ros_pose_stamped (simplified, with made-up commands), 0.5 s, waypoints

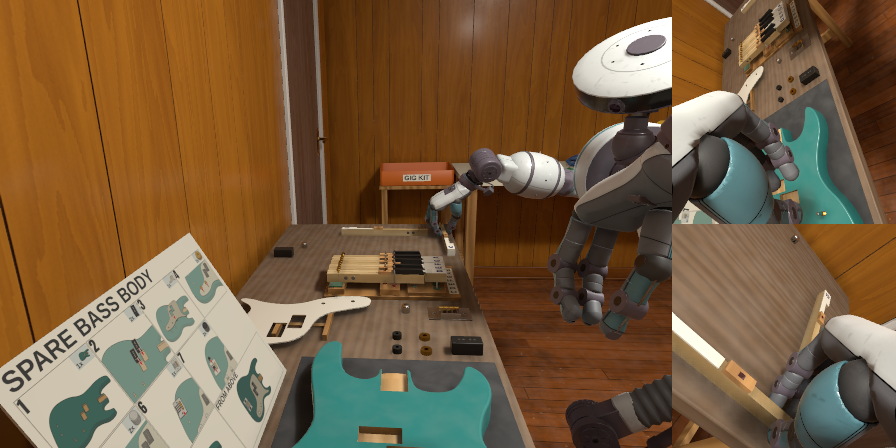R 504 -563 26, 3 -28 -96, 100 7 1, 9, tips 21 41 154, 34 71 155, 10 72 155. L 382 499 264, 24 24 -94, -40 91 13, 20, tips 21 -38 153, 34 -78 154, 9 -78 155. Base. Camera 551 972 490, 19 -94 -28, -98 -19 -4
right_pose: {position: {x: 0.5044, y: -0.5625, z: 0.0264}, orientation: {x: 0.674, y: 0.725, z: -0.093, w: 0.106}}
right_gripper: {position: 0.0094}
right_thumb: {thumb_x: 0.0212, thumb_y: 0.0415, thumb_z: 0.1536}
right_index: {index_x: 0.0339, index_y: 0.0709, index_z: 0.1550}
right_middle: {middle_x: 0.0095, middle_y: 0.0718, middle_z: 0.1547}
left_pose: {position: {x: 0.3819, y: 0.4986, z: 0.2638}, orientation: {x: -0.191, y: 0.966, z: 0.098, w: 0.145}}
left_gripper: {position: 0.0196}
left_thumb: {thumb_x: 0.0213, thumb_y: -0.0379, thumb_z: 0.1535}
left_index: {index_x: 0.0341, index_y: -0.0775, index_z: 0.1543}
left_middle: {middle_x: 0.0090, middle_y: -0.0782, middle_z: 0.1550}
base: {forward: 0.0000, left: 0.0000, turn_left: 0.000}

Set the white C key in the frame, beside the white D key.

right_pose: {position: {x: 0.5047, y: -0.5623, z: 0.0500}, orientation: {x: 0.674, y: 0.725, z: -0.093, w: 0.106}}
right_gripper: {position: 0.0000}
right_thumb: {thumb_x: 0.0232, thumb_y: 0.0581, thumb_z: 0.1483}
right_index: {index_x: 0.0327, index_y: 0.0634, index_z: 0.1514}
right_middle: {middle_x: 0.0081, middle_y: 0.0642, middle_z: 0.1516}
left_pose: {position: {x: 0.3819, y: 0.4985, z: 0.2638}, orientation: {x: -0.191, y: 0.966, z: 0.098, w: 0.144}}
left_gripper: {position: 0.0201}
left_thumb: {thumb_x: 0.0213, thumb_y: -0.0380, thumb_z: 0.1535}
left_index: {index_x: 0.0343, index_y: -0.0773, index_z: 0.1544}
left_middle: {middle_x: 0.0090, middle_y: -0.0782, middle_z: 0.1549}
base: {forward: 0.0000, left: 0.0001, turn_left: 0.000}
